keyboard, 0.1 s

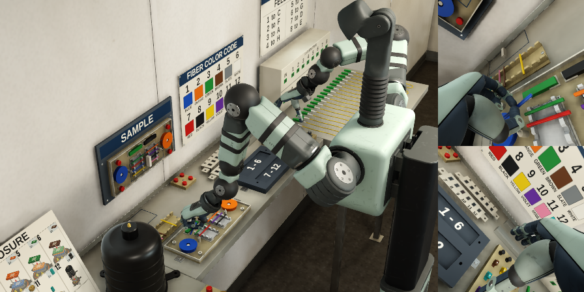R 217 1017 1864, 0 100 -1, -85 0 52, 81, tips 13 -10 103, 18 89 104, 3 90 105, -11 90 102. L -103 1158 1429, -4 100 1, 99 4 -16, 0, tips 14 -33 91, 16 -46 92, 5 -37 55, -9 -35 49. Base. Camera 1194, -1 52 85, 100 2 0

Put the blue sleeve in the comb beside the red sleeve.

L> d11 f1 w1 e5
